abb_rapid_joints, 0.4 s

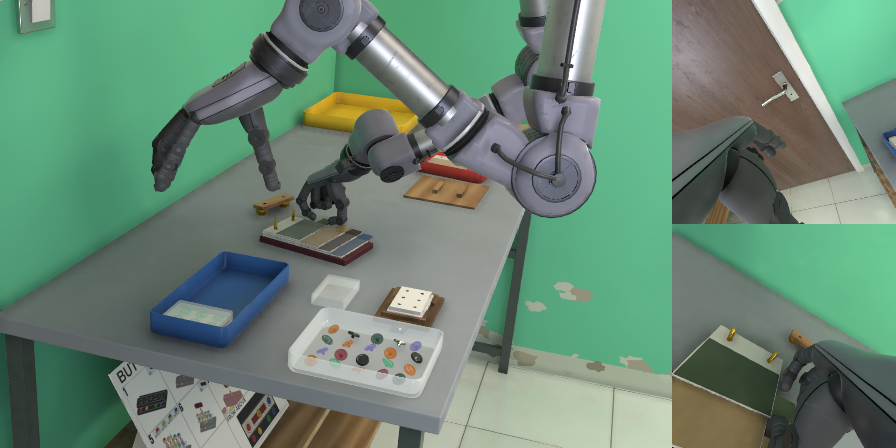R joints -24 7 85 -30 -38 65, 289 -378 21, -2 1 -100, 76 -65 -2, 16, tips 15 25 108, 23 67 110, 5 44 71, -11 41 62, -27 39 56. L joints -4 7 133 5 -91 5, 415 289 318, 0 0 -100, -100 0 0, 96, tips 15 12 123, 26 -105 124, 5 -106 125, -16 -106 122, -40 -102 103. Torso joints 742. Base. Camera 308 1234 626, -3 -94 -35, -100 0 6
T_ROB_R: MoveAbsJ [-24.0,7.3,85.0,-30.1,-38.2,65.0], vmax, fine, tool0;
T_ROB_R: g_MoveTo 15.6;
T_ROB_R: Set_thumb [15.2,25.0,108.5];
T_ROB_R: Set_index [22.7,67.1,109.5];
T_ROB_R: Set_middle [5.0,44.2,70.7];
T_ROB_R: Set_ring [-11.5,41.3,61.9];
T_ROB_R: Set_little [-27.3,38.7,56.2];
T_ROB_L: MoveAbsJ [-4.0,6.9,132.6,5.2,-91.4,4.7], vmax, fine, tool0;
T_ROB_L: g_MoveTo 96.0;
T_ROB_L: Set_thumb [15.0,12.0,123.1];
T_ROB_L: Set_index [25.9,-105.4,124.4];
T_ROB_L: Set_middle [5.0,-106.2,125.3];
T_ROB_L: Set_ring [-16.1,-106.3,121.7];
T_ROB_L: Set_little [-39.7,-102.0,103.2];
Set_torso [742.2];
Set_base [0.0,0.0,0.0];

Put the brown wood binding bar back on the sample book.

T_ROB_R: MoveAbsJ [-25.4,7.9,91.2,-26.9,-42.8,61.8], vmax, fine, tool0;
T_ROB_R: g_MoveTo 15.1;
T_ROB_R: Set_thumb [15.2,25.2,107.9];
T_ROB_R: Set_index [22.1,67.1,109.9];
T_ROB_R: Set_middle [5.0,43.5,73.6];
T_ROB_R: Set_ring [-11.6,40.6,65.1];
T_ROB_R: Set_little [-27.4,37.9,59.3];
Set_base [-0.2,-0.2,0.0];
